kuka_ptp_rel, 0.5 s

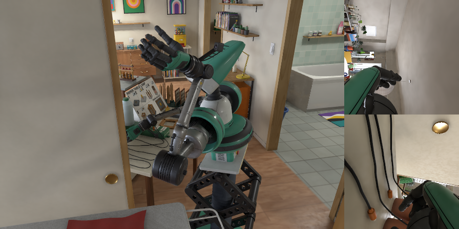R joints 63 38 -75 90 48 -21 -49, 629 -38 63, 81 2 -59, -2 100 1, 17, tips 15 25 124, 15 70 125, 6 43 74, -10 40 66, -21 39 60. L joints 45 89 59 132 26 -101 139, 107 465 801, 66 25 71, 24 -96 11, 96, tips 15 12 123, 21 -106 124, 4 -106 125, -13 -107 122, -28 -104 102. Torso joints 239. Base. Camera -237 1106 891, 38 -82 -42, -91 -41 -3

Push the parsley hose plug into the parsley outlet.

R: PTP_REL {A1 -1.06, A2 -0.80, A3 -0.63, A4 -1.94, A5 -0.47, A6 1.91, A7 -0.68}
R: GRIP(8.3)
R: SET_thumb({thumb_x 0.4, thumb_y 4.5, thumb_z -1.0})
R: SET_index({index_x 0.7, index_y -4.5, index_z -1.1})
